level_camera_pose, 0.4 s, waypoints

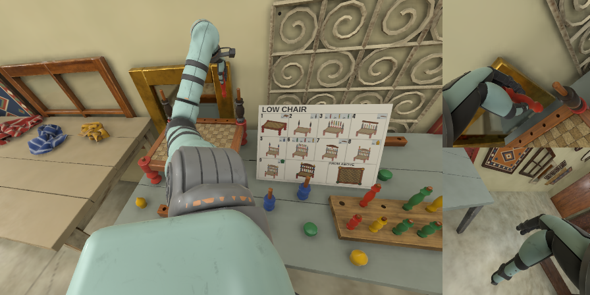R 499 308 -222, -1 100 0, 99 1 15, 81, tips 13 -10 103, 18 89 104, 3 90 105. L -37 305 692, 1 100 0, -17 0 -99, 12, tips 13 -26 104, 21 -50 105, 6 -51 105. Base. Head 81 43. Camera 641, -10 69 71, 99 14 0
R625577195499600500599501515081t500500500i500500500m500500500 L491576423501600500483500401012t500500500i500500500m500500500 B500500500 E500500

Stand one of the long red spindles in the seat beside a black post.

L490598423501600499499499400000t503485496i498509497m499508497
